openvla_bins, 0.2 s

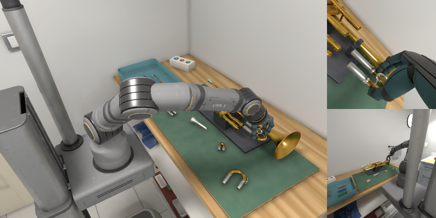R 335 87 828, 7 79 61, 89 -33 33, 32, tips 12 16 104, 20 61 105, 6 61 106. Base. Camera 747, -8 -79 -60

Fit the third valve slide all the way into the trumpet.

133 139 139 129 131 128 54 128 128 128 128 128 128 128 128 128 128 128 128
